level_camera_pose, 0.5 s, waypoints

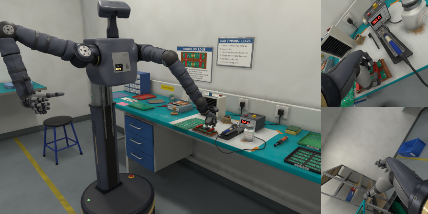R -438 220 916, 98 -15 -10, -10 2 -99, 96, tips 15 -12 123, 21 106 124, 4 106 125, -13 107 122, -28 104 102. L 316 543 1368, 0 100 0, -73 0 -68, 14, tips 17 -27 106, 17 -68 107, 6 -44 75, -10 -40 66, -21 -39 60. Base. Camera 579, 0 28 96, 100 1 0
R391555479598485490490502401096t500500500i500500500m500500500r500500500l500500500 L579636592500600500427500432014t500500500i500500500m500500500r500500500l500500500 B500500500

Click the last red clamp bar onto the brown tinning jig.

R390555479 L579640592500600500427500432015m501500500
